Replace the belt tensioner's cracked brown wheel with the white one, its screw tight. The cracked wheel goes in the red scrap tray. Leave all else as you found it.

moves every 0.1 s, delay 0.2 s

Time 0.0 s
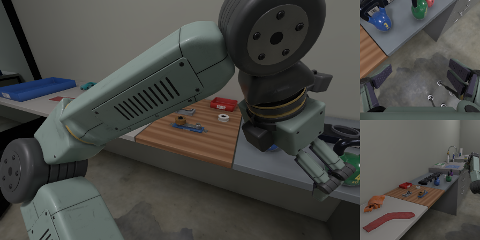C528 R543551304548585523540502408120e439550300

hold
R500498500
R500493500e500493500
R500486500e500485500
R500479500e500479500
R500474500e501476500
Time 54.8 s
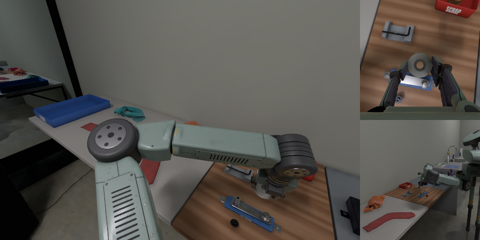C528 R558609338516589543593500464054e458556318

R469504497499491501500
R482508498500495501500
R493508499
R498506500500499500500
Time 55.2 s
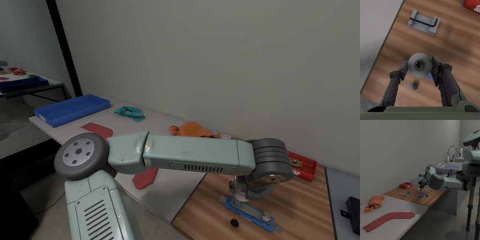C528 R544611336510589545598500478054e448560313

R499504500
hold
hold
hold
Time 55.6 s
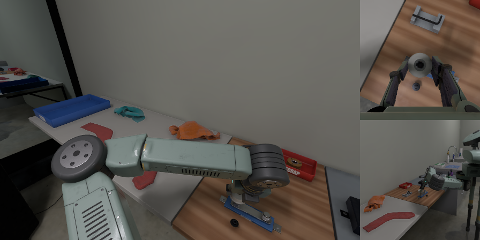C528 R543613336510589545598500479054e447561313

R501502500
R501505500
R501507500
R500506500
R500503500
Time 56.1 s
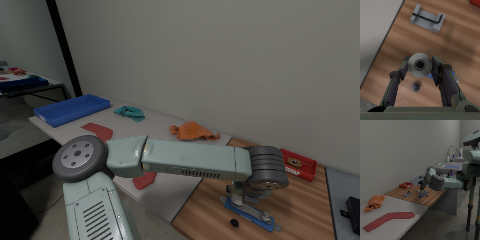C528 R543615336510589545598500479054e447561313

hold
hold
R500504500
R500509500
R500509500
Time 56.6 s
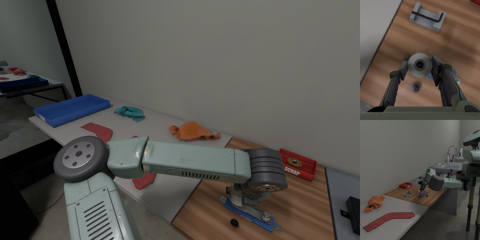C528 R543616336510589545598500479054e447562313

R500506499
R500504499
R500503500
hold
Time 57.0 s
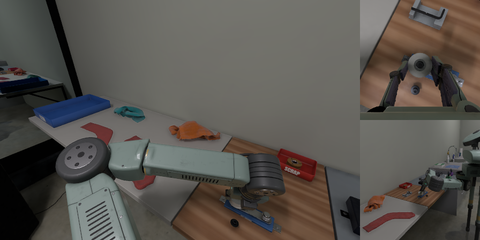C528 R544619336510589545598500479054e447563314

hold
R500500500500500500518
hold
hold
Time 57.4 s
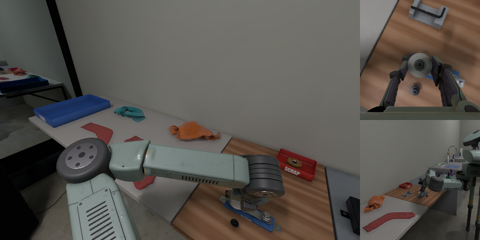C528 R544620336510589545598500479054e447563314

hold
hold
hold
R499499499
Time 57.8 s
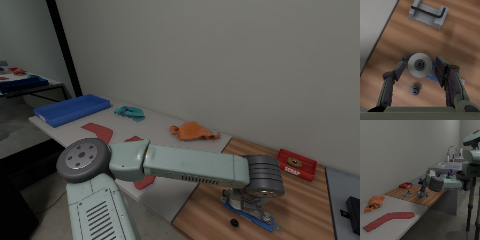C528 R544620336510589545598500479072e447563314

R499490496
R498481493500499500460
R498479491498495499460
R497482490496491499460
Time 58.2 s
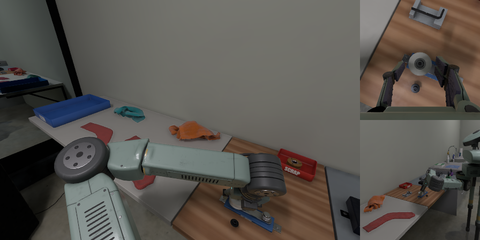C528 R543616334509589545598500479072e447561313

R497490492495487498460
R498497495495484497465
R497499496494482497500
R497500495493482497500
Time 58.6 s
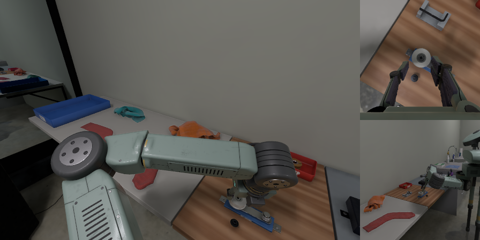C528 R542611331504591540600496498044e449557313

R497500495493482497500
R497500495494482497500
R498500495494482497500
R498499495494482497500
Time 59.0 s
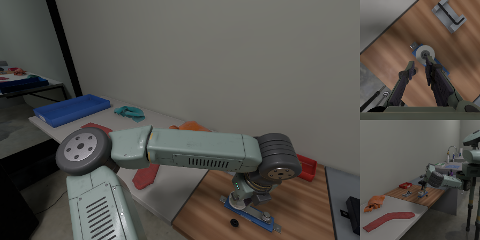C528 R540610329499595532596492526027e451556313

R497499495494482497500
R497500495494482497500e500502501
R497500495494483497500
R498500494494482497500
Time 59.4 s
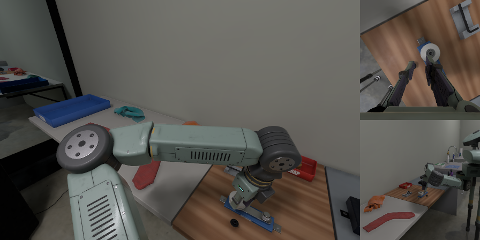C528 R539610327496597522585492552027e451555313

R498499495494482497500
R498499495493482497500
R497500495493482497500
R497500495494483497500
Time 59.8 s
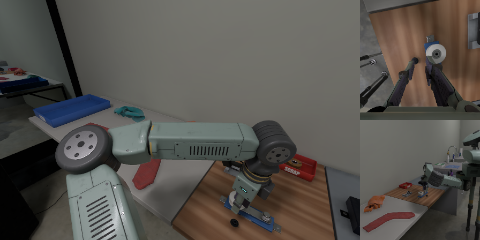C528 R538610324496599511568494574027e451555313

R498501495494483497500
R498505496495484497500
R499513497497490498500
R499520498498495499500
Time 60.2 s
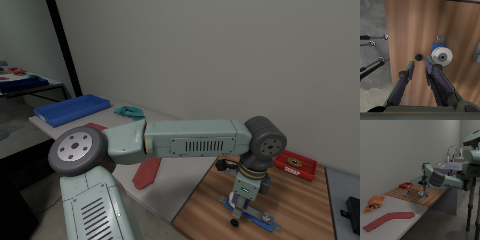C528 R537611322499600502546499589027e448555311

R500518499e498511504
R500512500
hold
hold
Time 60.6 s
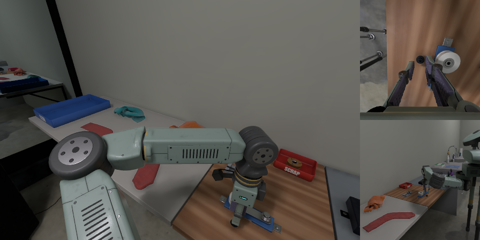C528 R537618322500600500542500591027e447559312

R500500500
hold
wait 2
R500506500500500500497
R500513500
